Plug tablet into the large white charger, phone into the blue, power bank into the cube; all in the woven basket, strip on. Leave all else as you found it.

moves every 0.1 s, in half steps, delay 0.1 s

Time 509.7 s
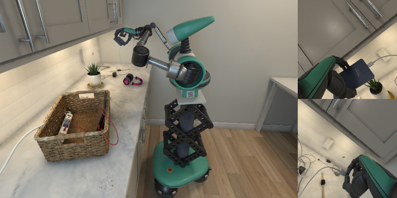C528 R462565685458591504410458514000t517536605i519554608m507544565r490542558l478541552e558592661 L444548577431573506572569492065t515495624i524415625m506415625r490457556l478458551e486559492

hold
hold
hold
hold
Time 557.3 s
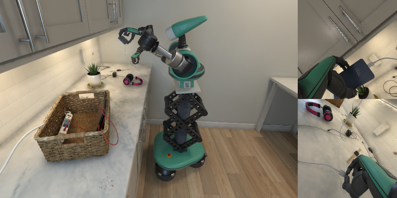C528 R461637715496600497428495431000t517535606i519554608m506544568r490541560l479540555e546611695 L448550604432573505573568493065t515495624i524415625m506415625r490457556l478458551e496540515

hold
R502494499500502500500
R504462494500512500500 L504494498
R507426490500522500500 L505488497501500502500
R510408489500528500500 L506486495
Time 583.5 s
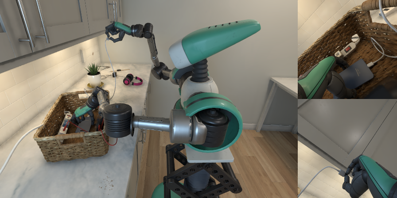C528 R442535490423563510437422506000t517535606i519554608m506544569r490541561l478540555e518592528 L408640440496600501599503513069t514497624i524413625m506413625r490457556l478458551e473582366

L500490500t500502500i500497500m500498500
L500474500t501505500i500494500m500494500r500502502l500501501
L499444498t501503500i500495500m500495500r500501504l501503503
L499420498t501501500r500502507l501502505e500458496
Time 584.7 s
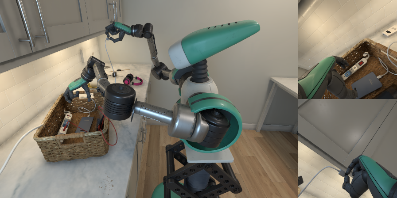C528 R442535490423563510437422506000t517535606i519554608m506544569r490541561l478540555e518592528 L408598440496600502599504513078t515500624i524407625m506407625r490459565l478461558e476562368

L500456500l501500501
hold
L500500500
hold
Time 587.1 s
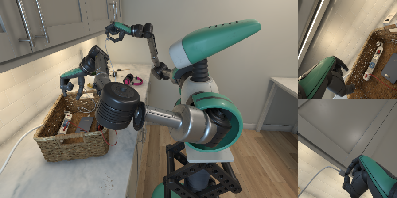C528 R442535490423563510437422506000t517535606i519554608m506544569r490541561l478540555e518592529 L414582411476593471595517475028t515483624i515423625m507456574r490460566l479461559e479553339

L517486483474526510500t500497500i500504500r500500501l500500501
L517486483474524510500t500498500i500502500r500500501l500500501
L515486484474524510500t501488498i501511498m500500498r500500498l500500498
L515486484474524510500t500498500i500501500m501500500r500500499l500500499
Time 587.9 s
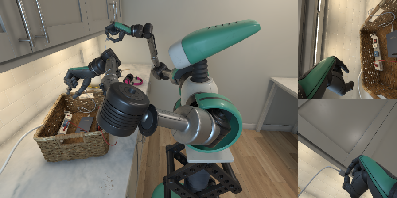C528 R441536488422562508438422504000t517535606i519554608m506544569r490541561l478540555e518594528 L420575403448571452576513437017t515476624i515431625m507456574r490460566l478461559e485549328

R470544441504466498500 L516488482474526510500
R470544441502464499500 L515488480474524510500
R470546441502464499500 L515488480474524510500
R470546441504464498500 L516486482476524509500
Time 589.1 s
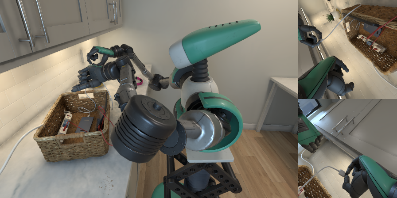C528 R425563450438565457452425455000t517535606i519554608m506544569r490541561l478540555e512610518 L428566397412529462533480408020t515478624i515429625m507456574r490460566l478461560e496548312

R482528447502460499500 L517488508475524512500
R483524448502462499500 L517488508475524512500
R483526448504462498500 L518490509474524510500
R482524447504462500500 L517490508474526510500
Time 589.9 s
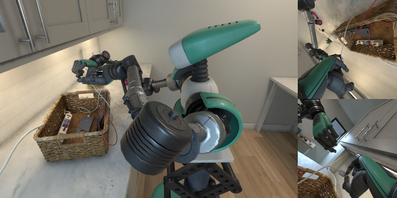C528 R418575426471569433485428432000t517535606i519554608m506544569r490541561l478540555e495610498 L435561401401505489507450414020t515478624i515429625m507456574r490460566l478461560e502548306

R481524445504462500500
R484522452503468501500
R493512475502482499500
R499502494
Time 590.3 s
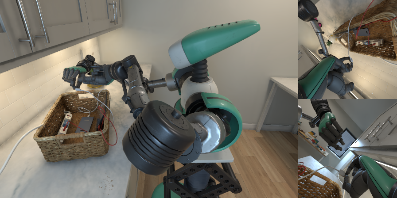C528 R415580414492570429505429429000t517535606i519554608m506544569r490541561l478540555e486602483 L435561402400504491505448415020t515478624i515429625m507456574r490460566l478461560e502548306

hold
hold
hold
hold
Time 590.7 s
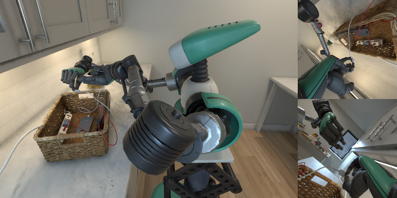C528 R416580414492571430505430429000t517535606i519554608m506544569r490541561l478540555e486601483 L435561402400504491505448415020t515478624i515429625m507456574r490460566l478461560e502548306

R497500499 L499500498
hold
hold
L501510522
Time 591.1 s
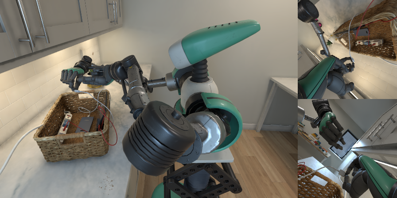C528 R415580414492571430505430429000t517535606i519554608m506544569r490541561l478540555e485601483 L435561402400504491505448415020t515478624i515429625m507456574r490460566l478461560e502548306

L501522541
L500528553
L501526555
L502526552
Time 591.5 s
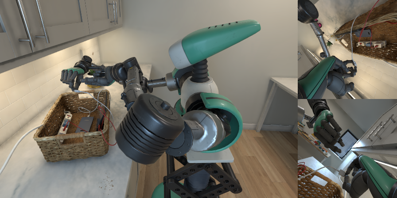C528 R415580414492571430505430429000t517535606i519554608m506544569r490541561l478540555e485601483 L435565408401504491506448415020t515478624i515429625m507456574r490460566l478461560e498546312

L497528546e473492541
L483532525e480502527
L472532506e486512509
L479520499
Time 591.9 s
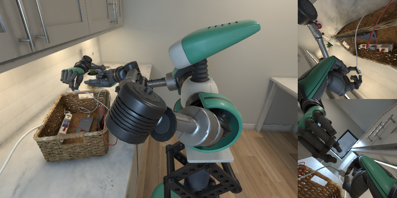C528 R415580414492571430505430429000t517535606i519554608m506544569r490541561l478540555e486601483 L432572418401504491506448415020t515478624i515429625m507456574r490460566l478461560e491546321

hold
R502498499
L502498499
hold
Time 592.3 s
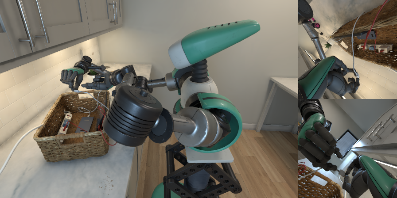C528 R415580414492571430505430429000t517535606i519554608m506544569r490541561l478540555e485601483 L430573417401504491505448415020t515478624i515429625m507456574r490460566l478461560e491547321

hold
L491506500493498499500
L482512499484498499500
L478512499481496498500
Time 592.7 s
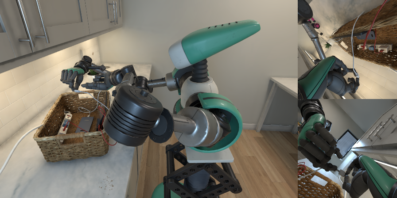C528 R415580414492571430505430429000t517535606i519554608m506544569r490541561l478540555e486601483 L429574417401504490506445417020t515478624i515429625m507456574r490460566l478461560e490546322

L479512497483496497500
L481512493488498499500
L485512492
L490508492
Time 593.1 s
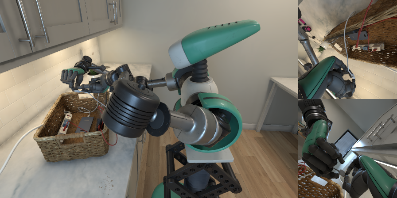C528 R415580414492571430505430429000t517535606i519554608m506544569r490541561l478540555e486601483 L425577416401504488507437423020t515478624i515429625m507456574r490460566l478461560e489546324

L492504493
L497502497
hold
L500500500
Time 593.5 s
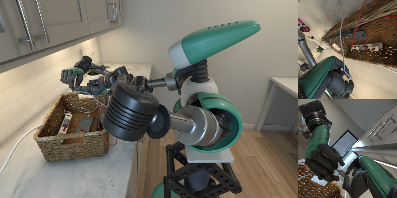C528 R415580414492571430505430429000t517535606i519554608m506544569r490541561l478540555e486601483 L423578415401504488507437423020t515478624i515429625m507456574r490460566l478461560e489546324

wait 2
L498500501
L495500503
L494500505
L495500504
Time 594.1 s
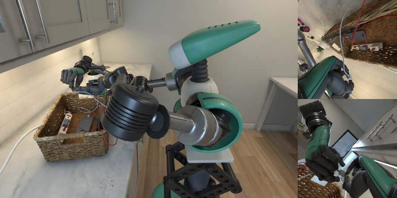C528 R415580414492571430505430429000t517535606i519554608m506544569r490541561l478540555e486601483 L423578415401504488507437423020t515478624i515429625m507456574r490460566l478461560e489546324

hold
L500498500
L500498500
hold
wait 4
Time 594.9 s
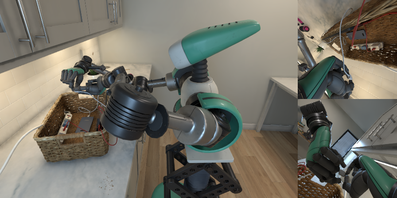C528 R415580414492571430505430429000t517535606i519554608m506544569r490541561l478540555e486601483 L422578416401504488507437423020t515478624i515429625m507456574r490460566l478461560e488547325

hold
L501500502t500495500i500504500
hold
Lt500495500i500504500
L502498499t500496500i500504500
Lt500496500i500504500
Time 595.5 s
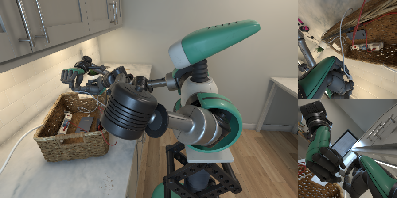C528 R415580414492571430505430429000t517535606i519554608m506544569r490541561l478540555e486601483 L422578416401505488507437423013t515473624i515433625m507456574r490460566l478461560e488547325

Lt500496500i500504500
Lt500496500i500504500
Lt500496500i500504500
Lt500496500i500505500
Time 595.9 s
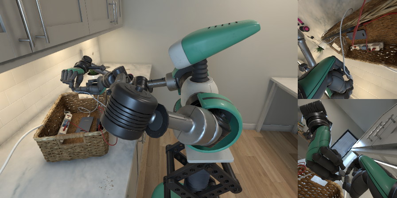C528 R415580414492571430505430429000t517535606i519554608m506544569r490541561l478540555e486601483 L422578416401504488507437423006t515468624i515438625m507456574r490460566l478461560e488546325

Lt500496500i501505500
Lt500497499i500503499
Lt501489496i502511496m500500498r500499498l501500498
Lt502481492i503519492m500500497r500500497
Lt502478491i504521491l501499497
Lm500500497r500500497
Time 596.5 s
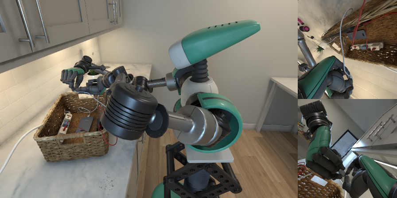C528 R415580414492571430505430429000t517535606i519554608m506544569r490541561l478540555e486601483 L422578416401504488507437423002t515465624i516441625m507456572r490460564l479461558e488546325

Lm500500497r500500497l501500497
Lt503479492i503521491m500500497r500500497l500500498
Lm500500497r500500497l500500498
Lm500500497r500500497l500500498
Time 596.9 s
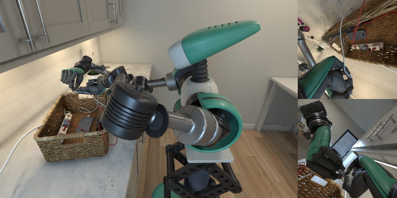C528 R415580414492571430505430429000t517535606i519554608m506544569r490541561l478540555e486601483 L422578416401504488507437423002t515465624i516441625m507456569r490460561l479460555e488546325

hold
Lm500500497r500499497l500499498
hold
Lm500500497
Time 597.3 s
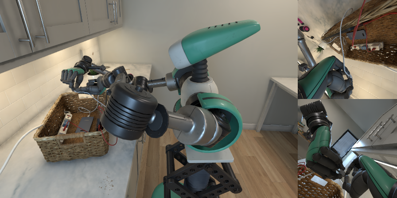C528 R415580414492571430505430429000t517535606i519554608m506544569r490541561l478540555e486601483 L422578416401505488507437423002t515465624i516441625m507456565r491459558l479460552e488546325

hold
Lm500499498r499499499l500499499
hold
hold
Lr500498499
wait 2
Rt501503498i501497498m500500501r500500501
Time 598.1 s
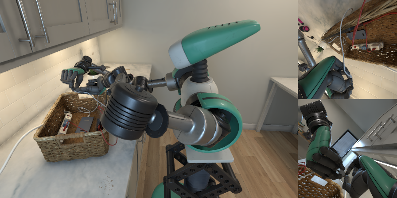C528 R415580414492571430505430429000t517535606i519554608m506544569r490541561l478540555e486601483 L422578416401504488507437423002t515465624i516441625m507455563r490457556l478458551e488546325

Rt500498500i499504499m500500502r500500502l501500502
Rt500492500i499512500m500500502r500498503l500500502
Rt500489502i498515500m500500502r500498503
Rt500490502i499512500m500500502r500499503l500500502
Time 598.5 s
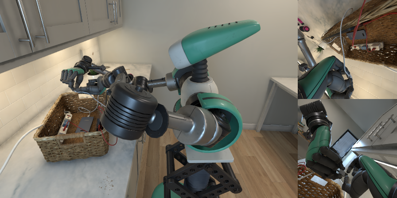C528 R415580414492571430504430429010t517529607i518564608m506544571r490540564l478540557e486601483 L422578416401505488507437423002t515465624i516441625m507455563r490457556l478458551e488546325

Rt499496500m500500504
Ri500501500m500500503r500501501
Rt500500499l501499501
hold
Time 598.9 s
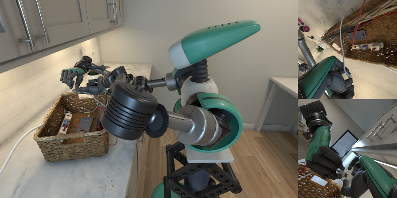C528 R415580414492571430505430429017t517525607i517569608m506544574r490540566l479539559e486601483 L422578416401504488507437423002t515465624i516441625m507455563r490457556l478458551e488546325

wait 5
R496498500
R487496501
R474496501
R462494500
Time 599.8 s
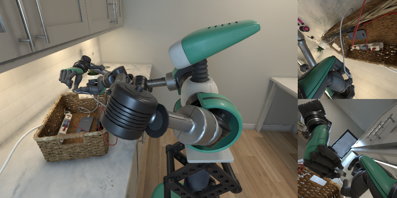C528 R412580414492571430504430429017t517525607i517569608m506544574r490540566l479539559e484598481 L422578416401504488507437423002t515465624i516441625m507455563r490457556l478458551e488546325

R453494500
R449492499
R457492498
hold
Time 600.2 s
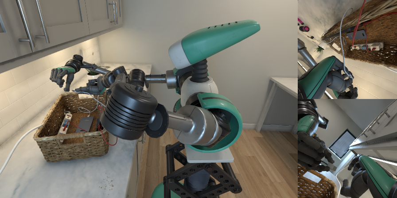C528 R403579414493571430505430429017t517525607i517569608m506544574r490540566l479539559e481583473 L422578416401504488507437423002t515465624i516441625m507455563r490457556l478458551e488546325

hold
hold
hold
hold
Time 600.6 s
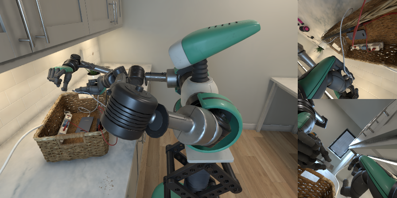C528 R402579414492571430505430429017t517525607i517569608m506544574r490540566l479539559e481582472 L422578416401504488507437423002t515465624i516441625m507455563r490457556l478458551e488546325

hold
R500500500498500501500t500498503i499503505 Lt504479492
Rt500490512i497514514
Rt501477517i498527516
Rt500468513i499530510
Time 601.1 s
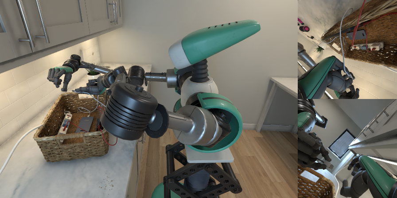C528 R402579414492570429505430429022t517522611i516574614m506544574r490540566l479539559e481582472 L422578416401504488507437423002t516465624i516441625m507455563r490457556l478458551e488546325

Rt499474505i501519503
Rt498485499i501510499
Rt498495499
hold
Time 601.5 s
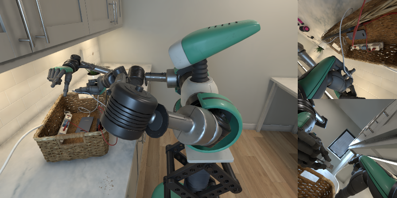C528 R402579414492570429505429429070t516489623i515604624m506544574r490540566l479539559e481582472 L422578416401504488507437423002t517465624i516441625m507455563r490457556l478458551e488546325

Lt501479492
R500500500502502499500t500503501i500498501 L500500500502500499500t501477491i504523490
R495504504505510491500t500508501i500492501 L497504503506498495500t502473488i505527487
R489508510508522483500t500513501i500488501 L492508506510496489500t502472487i505528486
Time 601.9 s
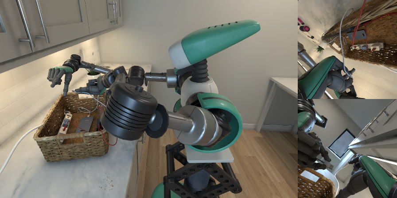C528 R402579414491571430503430428069t515489624i516604624m506544574r490540566l479539559e481583472 L422578416401505488506438422002t517465624i516441625m507455563r490457556l478458551e488547325

R486512513510528480500t499512500i499488500 L491510509513494485500
R486512513510528480500t499511500i499488500 L491510509515494484500t502472488i505529486
R486512513510530478500t500512500i500487500 L491512509515494484500
R488512512510530478500t500514500i500487500 L492512506513494485500
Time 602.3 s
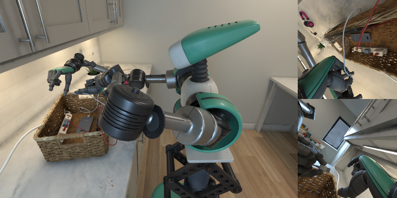C528 R398582417489578439475438426043t515506624i515585625m506544574r490540566l479539559e482590479 L419582418403519484503446416002t516465624i516441625m507455562r490457556l478458551e486549326

R487512510510528480500t500512500i500488500 L492510506515494484500
R485512511510528480500t500510500i500488500e506498523 L491510509515494484500
R486512513508530479500t500509500i500488500 L490512507515494484500
R486512513507530477500t500509500i500488500 L490512507512494483500
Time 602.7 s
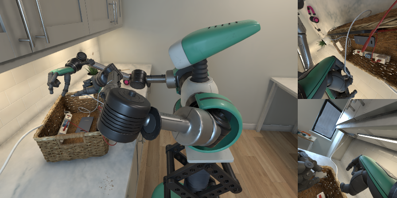C528 R396585419489583446454448428024t515519625i515572625m506544574r490540566l479539559e483591483 L418584419406530483501454411002t516465624i516441625m507455562r490457556l478458551e485550327

R484512514505528478500t500510500i501488500 L490512507513494485500e496502506
R484512512503528479500t500511500i500494500 L490510507515494484500
R484512514502530477500t500511500i501494500 L492510506515494484500
R486512513500530476500t501503499i501495499 L490510507515494484500
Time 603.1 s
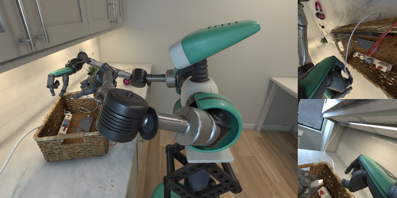C528 R392588423493587451429461441004t515532625i516560626m506544574r490540566l479539559e484590486 L416588421412544482501464407002t516465624i516441625m507455562r490457556l478458551e483552329

R484512514498530477500t501511496i502485495m500500498r500500498l500500498 L490512507515494484500
R484516514496528478500t500503500i500499500m499500500r500500501l500500501 L490512507513494485500
R484514514494528478500t500510498i501493498m500500499r500500499l500500499 L490512507513494485500
R486514513494528477500t501512496i502491496m500500497r500500497l500500497 L490512507515494484500
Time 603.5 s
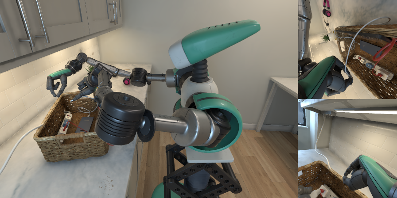C528 R389591426497586450413473459000t515539624i517553624m506544574r490540566l479539559e484589487 L414591422419556484501474404002t516465624i516441625m507455562r490457556l478458551e482555330

R487514515494530477500t500498501i500504501m500500501r500500501l500500501 L489510505515494484500
R485514516492530477500i499505502r500500501l500500502 L489512505515494484500
R485514516491528480500l500500502 L490512507515494484500
R484514514491528480500 L490512507513494485500
